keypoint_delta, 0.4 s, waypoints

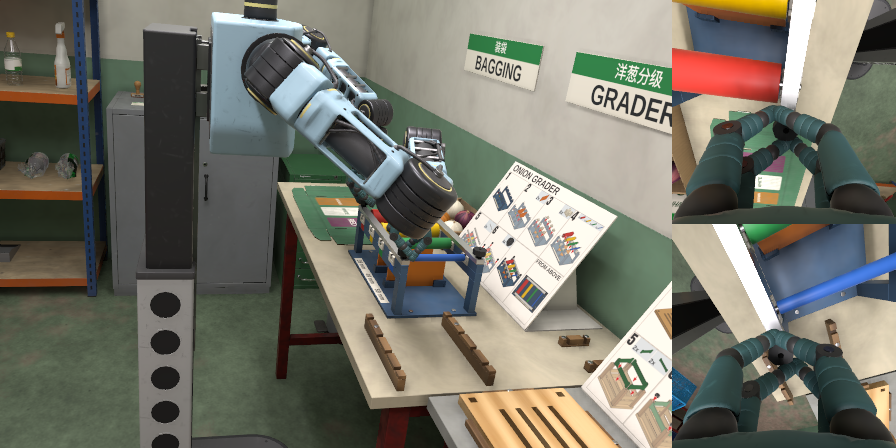R 191 465 1137, 0 100 0, 99 0 -15, 0, tips 19 -10 131, 19 -3 128, -19 14 133, -19 7 125. L 119 466 1451, 0 100 0, -94 0 -33, 0, tips 21 -5 125, 19 -11 132, -19 1 127, -19 8 132. Base. Camera 620, 3 35 94, 100 -10 0

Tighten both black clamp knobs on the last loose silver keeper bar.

R498501499504499510496499491t500527483i500472476m500457470r500523479 L499500499498500504500500496t498486490i500539471m500526478r500461469 B500500500
